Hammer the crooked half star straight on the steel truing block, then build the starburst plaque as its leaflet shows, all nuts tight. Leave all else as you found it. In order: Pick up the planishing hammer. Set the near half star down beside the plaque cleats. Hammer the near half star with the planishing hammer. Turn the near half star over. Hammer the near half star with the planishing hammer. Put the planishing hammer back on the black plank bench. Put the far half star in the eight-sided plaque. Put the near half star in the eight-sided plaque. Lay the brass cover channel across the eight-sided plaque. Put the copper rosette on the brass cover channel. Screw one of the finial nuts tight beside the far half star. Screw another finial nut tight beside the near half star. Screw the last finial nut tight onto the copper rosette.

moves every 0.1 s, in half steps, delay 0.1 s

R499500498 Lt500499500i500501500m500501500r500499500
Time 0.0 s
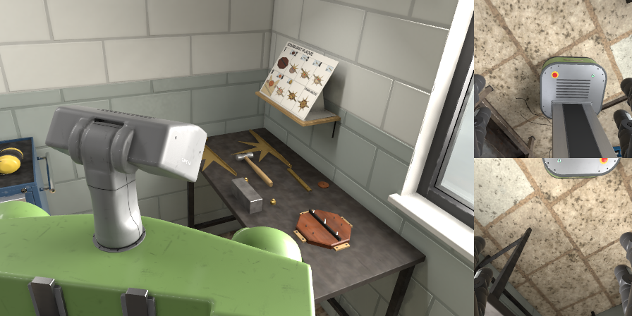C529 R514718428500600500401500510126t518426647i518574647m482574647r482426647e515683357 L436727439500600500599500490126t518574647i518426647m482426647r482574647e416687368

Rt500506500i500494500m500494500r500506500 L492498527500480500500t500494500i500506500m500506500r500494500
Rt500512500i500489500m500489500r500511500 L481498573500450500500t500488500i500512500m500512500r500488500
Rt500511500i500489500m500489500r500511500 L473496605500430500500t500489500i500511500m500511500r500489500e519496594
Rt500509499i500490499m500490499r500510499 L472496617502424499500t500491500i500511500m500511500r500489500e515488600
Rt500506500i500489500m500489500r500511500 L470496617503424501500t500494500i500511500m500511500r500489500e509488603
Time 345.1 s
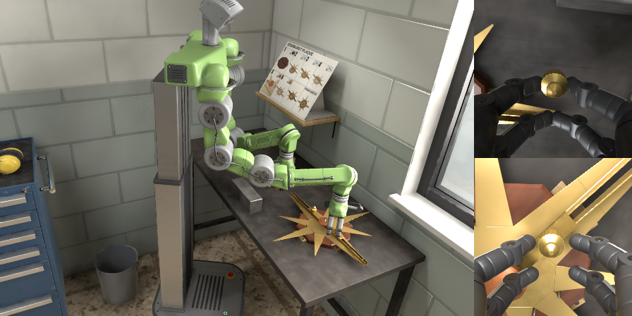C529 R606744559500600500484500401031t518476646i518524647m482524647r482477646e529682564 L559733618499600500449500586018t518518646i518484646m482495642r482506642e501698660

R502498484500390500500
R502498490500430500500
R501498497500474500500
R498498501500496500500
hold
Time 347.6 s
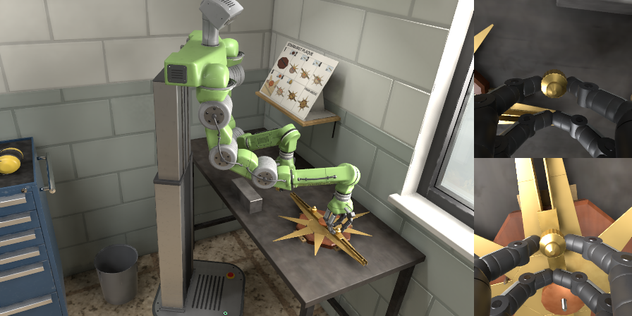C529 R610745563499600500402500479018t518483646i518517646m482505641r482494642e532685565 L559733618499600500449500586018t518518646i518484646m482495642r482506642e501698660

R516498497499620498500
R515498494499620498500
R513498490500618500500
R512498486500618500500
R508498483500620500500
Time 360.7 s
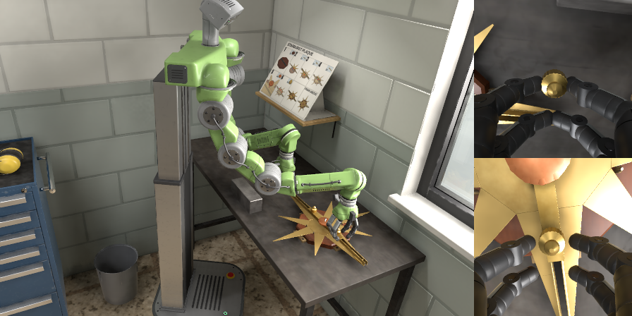C529 R613745554500600500590500544031t518476646i518524647m482524646r482476647e536689562 L559733618499600500449500586018t518518646i518484646m482495642r482506642e501698660

R509498516500382500500
R505498517502382499500
R502498519502382499500
R497498519500382500500
R493498518499382498500
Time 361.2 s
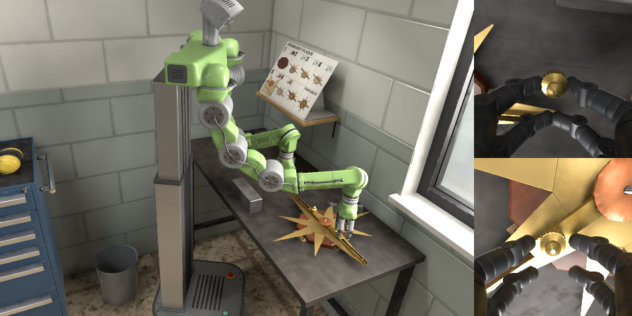C529 R615745558500600500505500600031t518476646i518524647m482524646r482476647e538686563 L559733618499600500449500586018t518518646i518484646m482495642r482506642e501698660

R490498517500382500500
R487498514500380500500
R486498513500380500500
R482498510500382500500
R481498506500382500500
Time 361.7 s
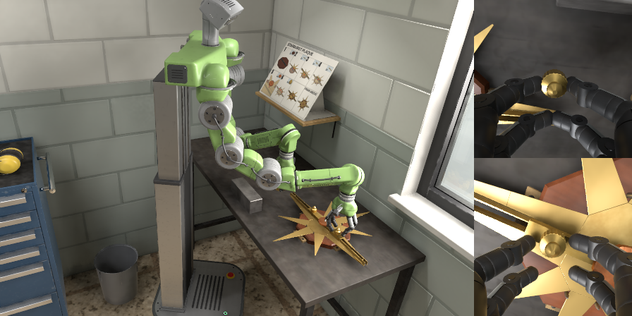C529 R613745562500600500414500552031t518476646i518524647m482524646r482476647e536686565 L559733618499600500449500586018t518518646i518484646m482495642r482506642e501698660

R478500501500382500500
R481498497500382500500
R482498493500382500500
R483498490501382502500
R485500489501382502500
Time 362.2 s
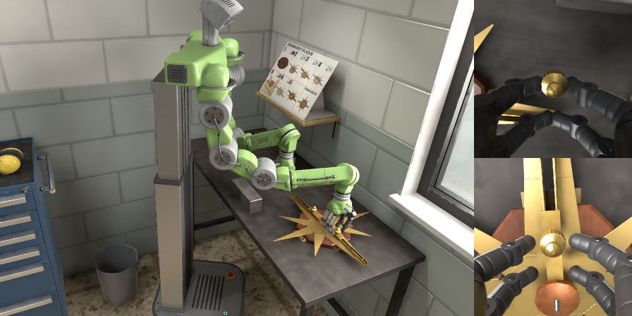C529 R609745562500600499413500450031t518476646i518524647m482524646r482476647e531686565 L559733618499600500449500586018t518518646i518484646m482495642r482506642e501698660

R490498487500382500500
R491500484500380500500
R497498482500380500500
R499498483500382500500
R502498484500390500500
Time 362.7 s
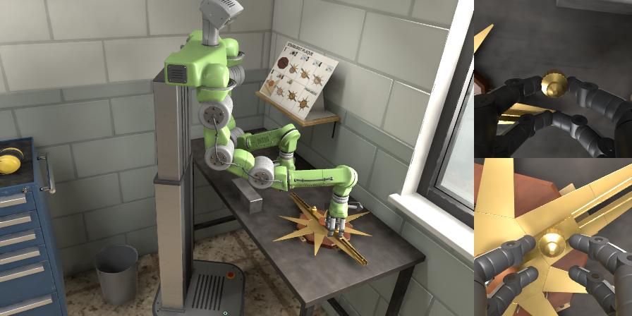C529 R606745558500600500503500400031t518476646i518524647m482524646r482476647e529684564 L559733618499600500449500586018t518518646i518484646m482495642r482506642e501698660

R501498491500430500500
R501498497500472500500
Lt500482492i500523490
R498498501
hold
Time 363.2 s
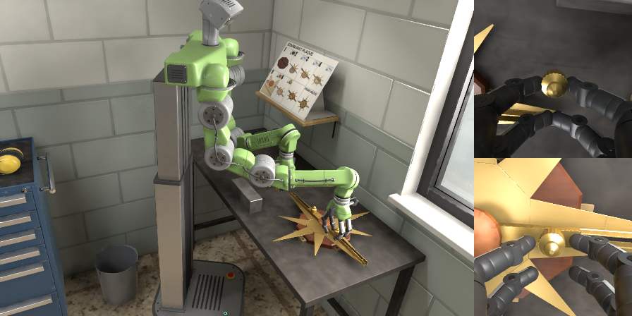C529 R607745556500600500553500415031t518476646i518524647m482524646r482476647e530682563 L559733618499600500449500586018t518518646i518484646m482495642r482506642e501698660

hold
hold
R496498500
hold
Re504488500
R498498501
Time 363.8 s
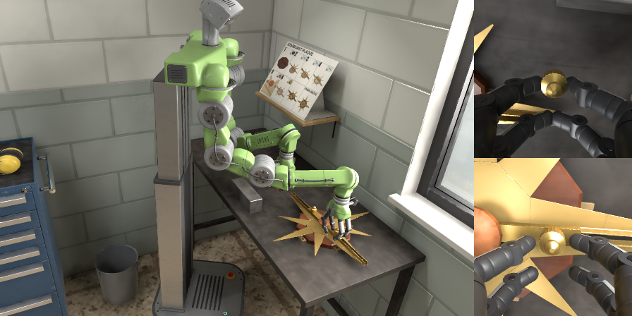C529 R607745556500600500553500415031t518476646i518524647m482524646r482476647e530682563 L559733618499600500449500586018t518517646i518483646m482495642r482506642e501698660

hold
Rt500505500i500494500m500495500r500505500
Rt500510500m500490500r500510500
Rt500505500i500494500m500494500r500505500
Rt500499500i500499500m500495500r500505500
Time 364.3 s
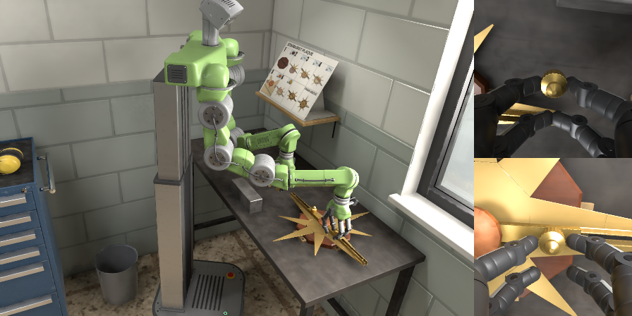C529 R607745556500600500553500415026t518479646i518521647m482521646r482479647e530681563 L559733618499600500449500586018t518517646i518483646m482495642r482506642e501698660

Rt500505498i500493497m500496498r500505498
Rt500514495i500482493m500485494r500516494
Rt500521491i500472487m500476488r500524488
Rt500522490i500470486m500478489r500522488
Rt501522490
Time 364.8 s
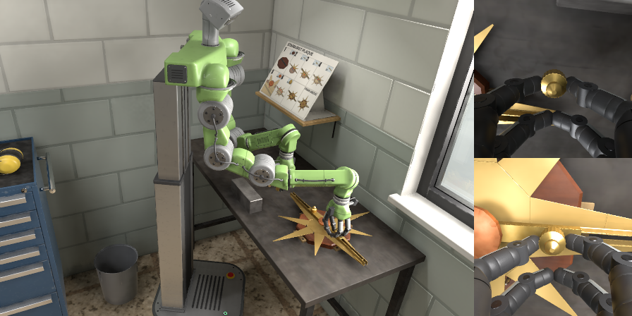C529 R607745556500600500553500415020t518482647i518518646m482507643r482493643e530681563 L559733618499600500449500586018t518517646i518483646m482495642r482506642e501698660

Rt501516494i500478491m500491496r500509496
R498498505500526500500t501511497i500486495m500499500r500502500
R497498512500572500500t500513496i500483494m500496499r500505499
R496498517500604500500t500516494i500480492m500492496r500508496
R499498518499618498500t500518493i500477490m500489495r500511494
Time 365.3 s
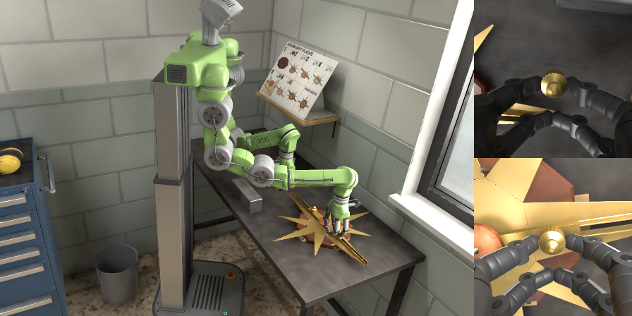C529 R606745557499600500523500403020t518482647i518518647m482506643r482494643e529682563 L559733618499600500449500586018t518517646i518483646m482495642r482506642e501698660

R503498518499620498500t500520491i500474488m500487493r500513492
R507498517500622500500t500521491i500472487m500484492r500515492
R510498513500620500500t501522490i500470486m500484491r500516491
R513498510498620501500m500483491
R514498507497620499500
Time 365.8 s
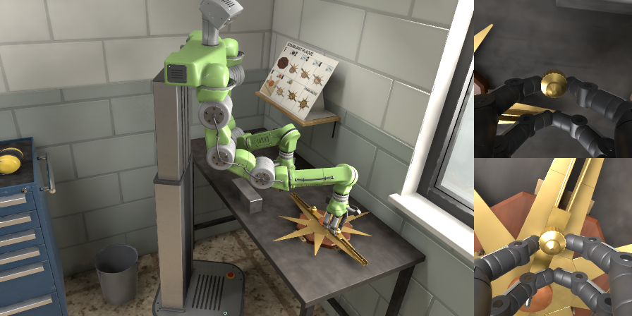C529 R607745562499600500433500425019t518482647i518517647m482506642r482495642e530685565 L559733618499600500449500586018t518517646i518483646m482495642r482506642e501698660

R517498504499620498500
R517498499499620498500
R517498493500620500500
R515498489500622500500
R512498486498622501500
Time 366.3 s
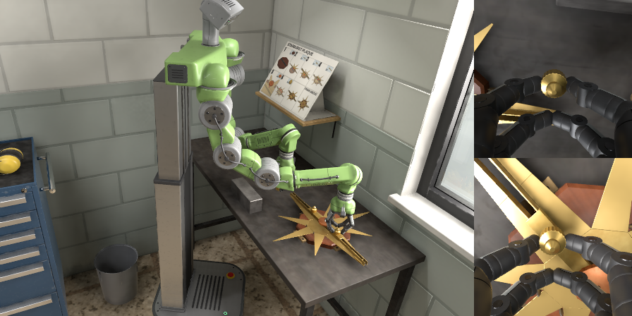C529 R612745563500600500403500522019t518482647i518517647m482505642r482495642e535686566 L560733618499600499449500586018t518517646i518483646m482495642r482506642e501698660

R509498485498622501500
R506498482500620500500
R503498481499620498500
R498498481498620501500
R494498481498620501500
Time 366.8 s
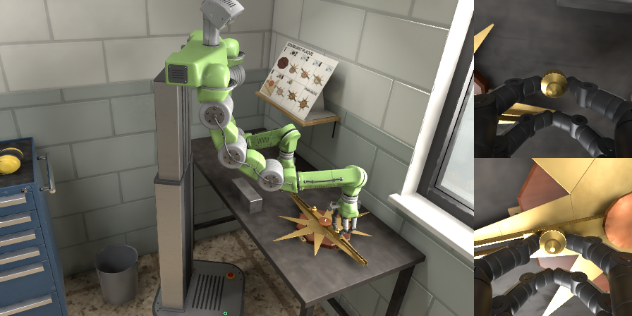C529 R615745559500600500484500599019t518482647i518518647m482505642r482495642e538686564 L560733618499600500449500586018t518517646i518483646m482495642r482506642e501698660

R490498482500620500500
R487498484500620500500i500471486m500485492
R484498487500620500500
R481498491500620500500
R480498493500620500500
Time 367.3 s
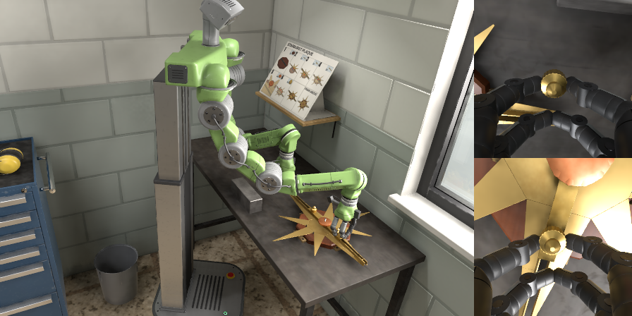C529 R613745554500600500579500561019t518483647i518518647m482505642r482495642e537689562 L559733617499600500449500586018t518517646i518483646m482495642r482506642e501698660

R478498499501620502500
R479498502501620502500
R479498507500620500500
R481498510500620500500
R488498512500594500500
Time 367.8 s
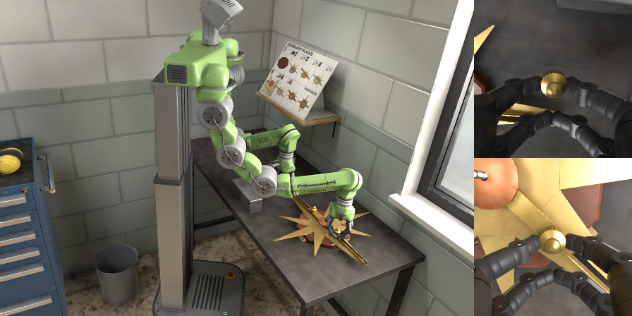C529 R608745554500600500591500459019t518483647i518518647m482505642r482495642e533692562 L559733617499600500449500586018t518517646i518483646m482495642r482506642e501698660

R495498509500548500500
hold
hold
hold
R499498503
hold
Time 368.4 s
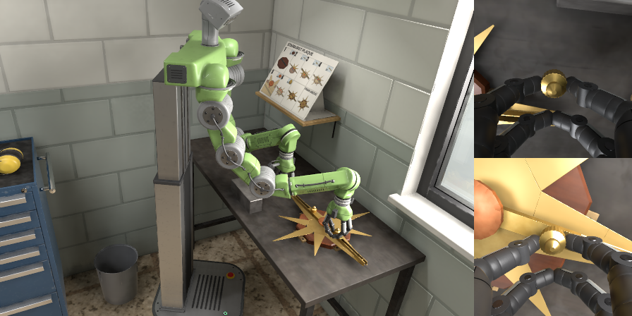C529 R607745555500600500574500433019t518483647i518518647m482505642r482495642e531694563 L559733617499600500449500586018t518517646i518483646m482495642r482506642e501698660

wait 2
Rt500513495i500482493m500490495r500510495
Rt500502499i500497499m500498499r500502499
Rt500499500i500501500m500501500r500499500
Rt500499500i500501500m500502500r500498500
Rt500499500i500501500m500502500r500498500
Rt500498500i500502500m500502500r500498500
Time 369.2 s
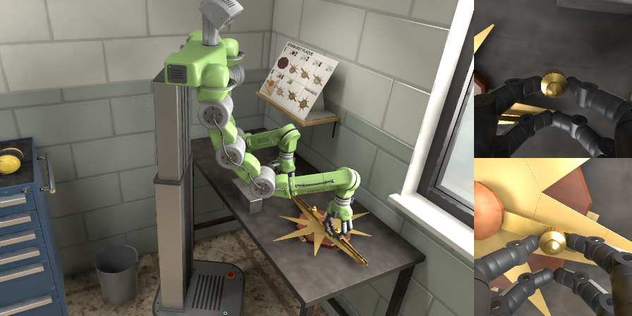C529 R607745555500600500574500433024t518480647i518520647m482508643r482493643e531694563 L559733618499600500449500586018t518517646i518483646m482495642r482506642e501698660

Rt500494500i500505500m500510502r500490502
Rm500512503r500488503
Rt500498500i500502500m500511503r500488503
Rm500507502r500492502
Rm500505501
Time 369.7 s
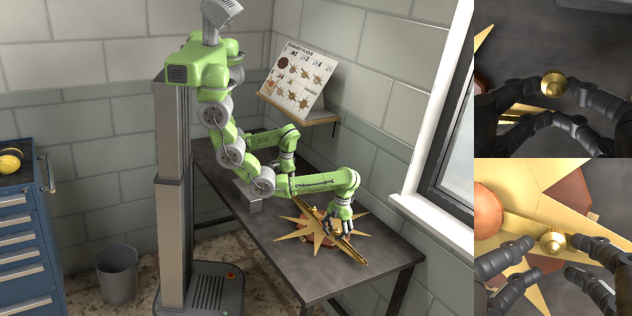C529 R607745555500600500574500433033t518475647i518525647m482520646r482480646e531694563 L559733618499600500449500586018t518517646i518483646m482495642r482506642e501698660

hold
R501498497500484500500
R507498495500442500500r500499500
R513498494500404500500
R516498497500386500500
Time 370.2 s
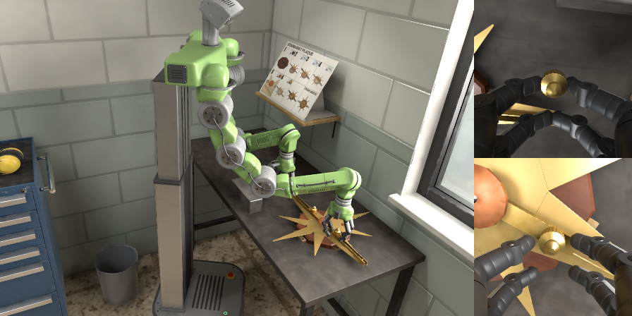C529 R608745554500600500590500455033t518475647i518524647m482524646r482477646e532693562 L559733618499600500449500586018t518517646i518483646m482495642r482506642e501698660

R517498499500384500500
R516498502502384499500
R514498507502386499500
R513498510500384500500
R512498512499384498500
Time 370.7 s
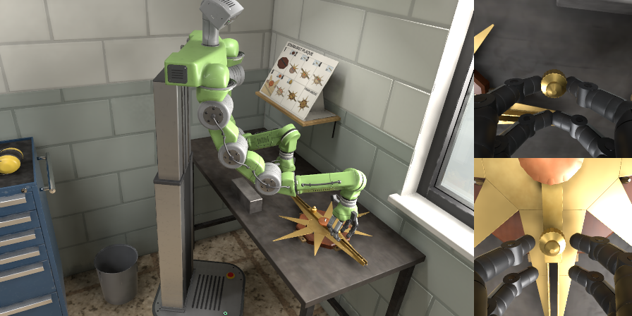C529 R613745554500600500584500555033t518475647i518524647m482524646r482476646e536689562 L559733618499600500449500586018t518517646i518483646m482495642r482506642e501698660

R506498515500384500500
R503498518500384500500
R502496519500384500500
R499498518500386500500
R494498518500386500500
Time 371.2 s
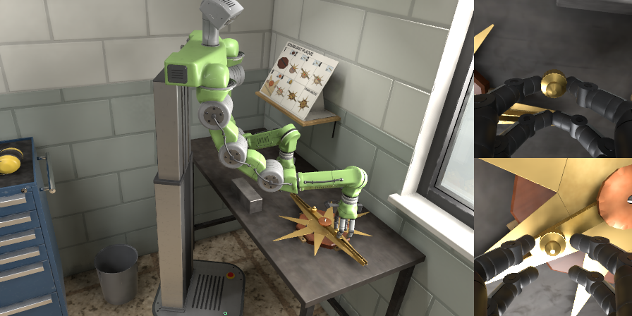C529 R615745558500600500494500600033t518475647i518524647m482524646r482476646e538687564 L559733618499600500449500586018t518517646i518483646m482495642r482506642e501698660

R489500515500386500500
R487498514500384500500
R486498513500384500500
R484498509502384499500
R481498506502384499500
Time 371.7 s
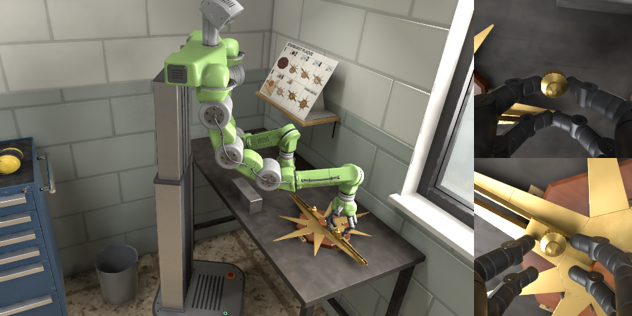C529 R613745562500600500411500546033t518475647i518524647m482524646r482476646e536686565 L559733618499600500449500586018t518517646i518483646m482495642r482506642e501698660

R479498502500384500500
R480498500500386500500
R482500494500386500500
R483500492500386500500
R485498489500384500500
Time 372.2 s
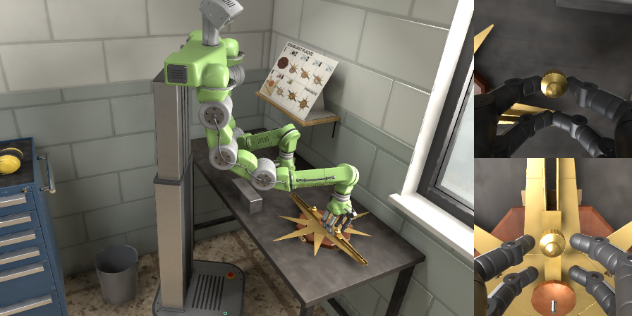C529 R608745562500600500416500446033t518475647i518524647m482524646r482476646e531686565 L559733618499600500449500586018t518517646i518483646m482495642r482506642e501698660

R487498486500384500500
R491498484500384500500
R494498487500402500500
R497500493500444500500
R497500497
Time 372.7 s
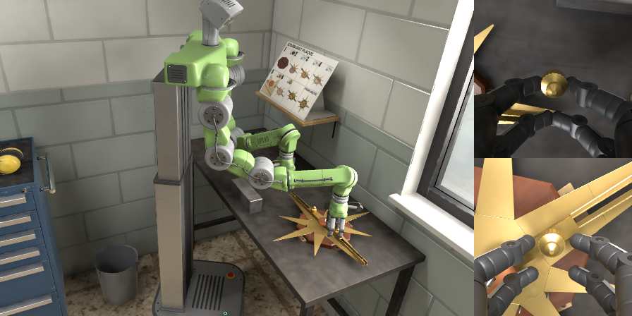C529 R606745558500600500495500400033t518475647i518524647m482524646r482476646e529685564 L559733618499600500449500586018t518517646i518483646m482495642r482506642e501698660

hold
hold
Rt500506499i500494499m500496500r500504500
Rm500490500r500510500
Rt500505500i500494500m500495500r500505500
Rt500499500i500495500m500495500r500505500
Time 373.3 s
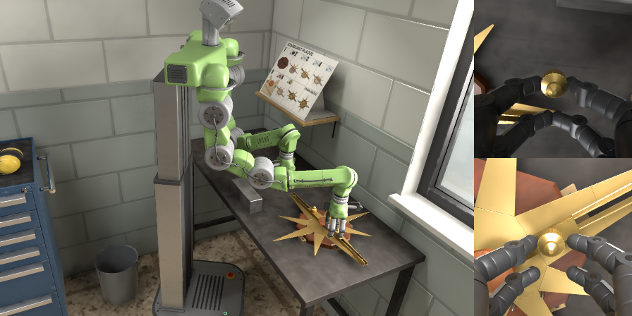C529 R606745558500600500498500400025t518479646i518520646m482520647r482480647e529684564 L559733618499600500449500586018t518517646i518483646m482495642r482506642e501698660

Rt500502499i500497499m500497499r500503499
R498498501t500512496i500484494m500484494r500516494
Rt500522491i500472486m500473486r500527486
Rt500525488i500467482m500471483r500529483
Rm500478487r500522487
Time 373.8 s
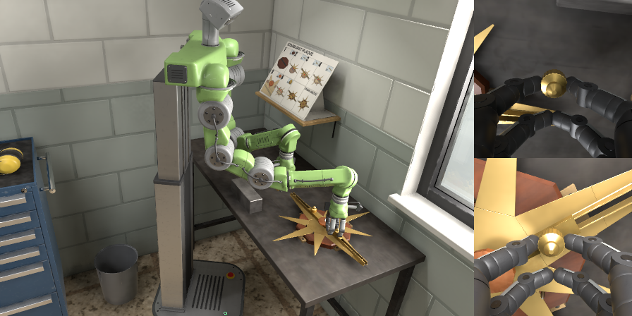C529 R606745558500600500497500400020t518481646i518517646m482507643r482493643e529684564 L559733618499600500449500586018t518517646i518483646m482495642r482506642e501698660

Rt500525489i500466482m500477487r500523487
R499496503500516500500
R501496508500556500500
R504498514500592500500
R504498515497608499500
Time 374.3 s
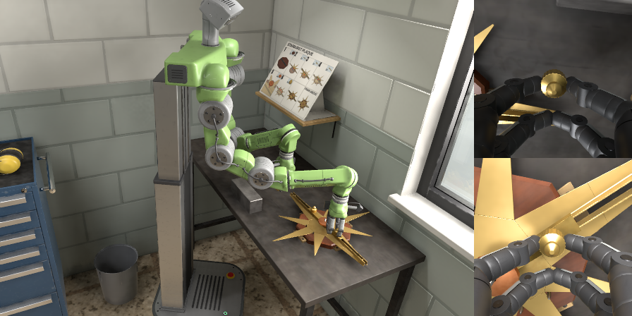C529 R606745559499600500481500402018t518483646i518517646m482505642r482495642e529685564 L559733618499600500449500586018t518517646i518483646m482495642r482506642e501698660

R508498514497610499500
R511498511500610500500
R512496508500610500500t501523489i500467482m500478487r500522487
R513498505500612500500
R514498503499612498500t501522490i500467483m500479488r500521488
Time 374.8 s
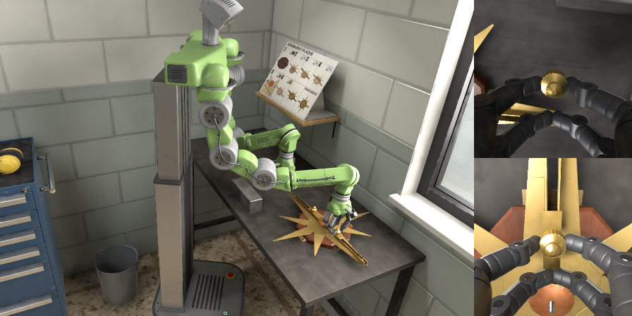C529 R608745562499600500412499452018t518483646i518517646m482505642r482495642e532686565 L559733618499600500449500586018t518517646i518483646m482495642r482506642e501698660

R515496500499610498500
R515498496500610500500
R514498492500610500500
R513498490498610501500
R510498487498608501500t500521490i500468483m500480488r500520488
